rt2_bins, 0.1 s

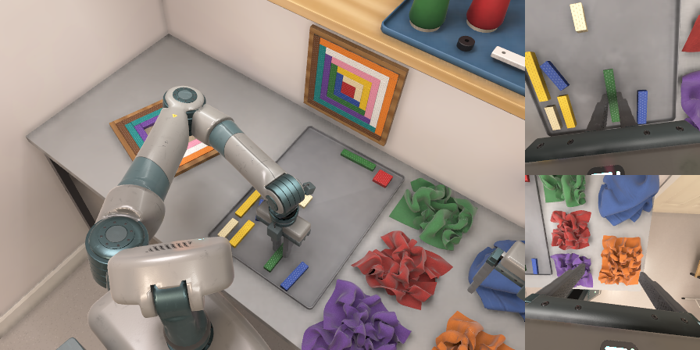R 520 -335 281, 0 0 -100, 0 -100 0, 128. L 421 142 25, 0 0 -100, 12 -99 0, 21. Camera -31 -240 1172, 42 41 -81, 70 -72 -1

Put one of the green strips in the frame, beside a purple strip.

0 128 128 128 128 128 128 0 128 128 129 128 129 128 255
